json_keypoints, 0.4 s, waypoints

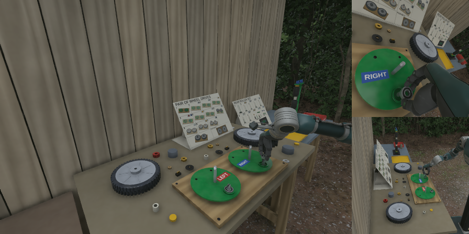R 388 -260 90, -1 0 -100, 72 -70 -1, 24, tips 15 23 125, 24 62 126, 6 62 125, -10 43 56, -22 42 51. Base. Camera 75 439 501, 77 -56 -31, -60 -80 -5
{"arm": {"points": [389.0, -260.5, 210.1, 372.4, -244.7, 90.3, 404.2, -275.6, 90.0], "thumb": [14.8, 22.9, 124.8], "index": [24.2, 62.0, 126.4], "middle": [5.8, 62.3, 125.1], "ring": [-10.0, 42.9, 55.6], "little": [-22.0, 42.1, 50.7]}, "base": [0.0, 0.0, 0.000]}

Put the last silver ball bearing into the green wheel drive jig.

{"arm": {"points": [392.5, -262.0, 197.1, 381.2, -251.5, 77.2, 402.2, -271.8, 77.0], "thumb": [16.4, 40.9, 120.7], "index": [22.4, 51.2, 122.3], "middle": [5.6, 55.8, 122.5], "ring": [-10.1, 43.2, 55.6], "little": [-21.4, 41.3, 51.1]}, "base": [0.2, 0.0, 0.000]}
